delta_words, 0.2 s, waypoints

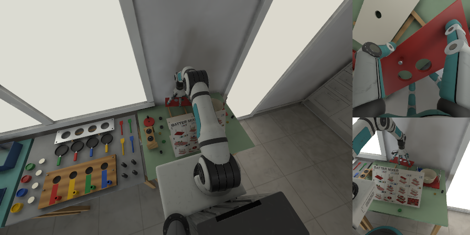R 29 860 762, 0 100 0, -6 0 100, 101, tips 0 -63 147, 101 -33 139, 31 47 147, -31 47 147, -101 -33 138. Base. Camera 1794, 0 83 56, 100 0 0

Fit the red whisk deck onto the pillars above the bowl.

R right 32 up 39 near 3 cw 17 close 15t500526496i494502504m492479496r506480496l507502504 B500499500
